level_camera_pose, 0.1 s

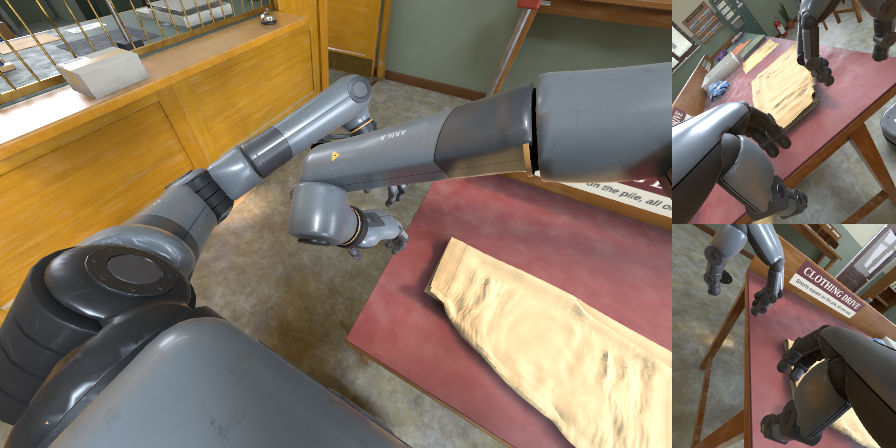R 73 447 303, 8 100 5, 86 -10 49, 52, tips 17 13 123, 27 81 124, 6 81 124, -16 81 121. L 104 453 461, 6 100 -6, -78 8 62, 51, tips 17 -13 124, 27 -81 124, 6 -81 124, -16 -81 121. Base. Head 31 51. Camera 583, 0 78 63, 100 0 0
R518612326508600505586490549052t500500500i500500500m500500500r500500500 L526613365506600494422508562051t500500500i500500500m500500500r500500500 B500500500 E500500

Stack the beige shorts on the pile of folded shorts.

Lr500501500 B505500441
